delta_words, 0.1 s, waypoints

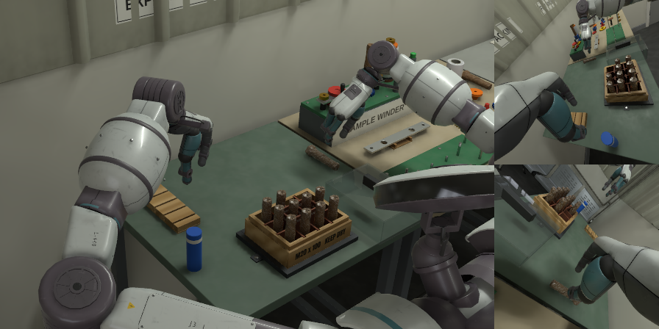R 284 1016 1713, -18 97 16, -76 -3 -65, 23, tips 21 27 153, 22 88 155, 9 55 93. L -87 873 1318, -1 100 0, -37 0 -93, 34, tips 21 -20 153, 21 -95 155, 9 -54 93. Base. Camera 1126, 2 55 84, 100 -3 0

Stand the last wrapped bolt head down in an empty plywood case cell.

R down 44 away 1 cw 1 close 1t501500500i500500500m500500500 L right 0 cw 1 open 1t500500500i500501500m500500500 B500499500
